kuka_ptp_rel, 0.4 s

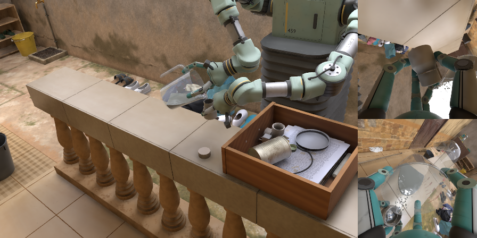R joints 117 0 -144 102 -139 112 20, 565 -223 242, 44 -79 -43, -83 -54 12, 109, tips 0 -63 147, 50 31 147, -56 33 147. L joints 71 5 -77 62 -89 74 9, 524 -160 133, -23 -73 -64, 97 -26 -6, 41, tips 0 46 147, 14 -16 151, -13 -13 150. Torso joints 289. Camera 1414 545 842, -59 -60 -55, -65 75 -12

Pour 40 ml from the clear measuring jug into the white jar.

R: PTP_REL {A1 0.06, A2 0.96, A3 0.61, A4 0.08, A5 0.39, A6 -0.77, A7 -0.33}
R: GRIP(93.9)
L: GRIP(26.0)
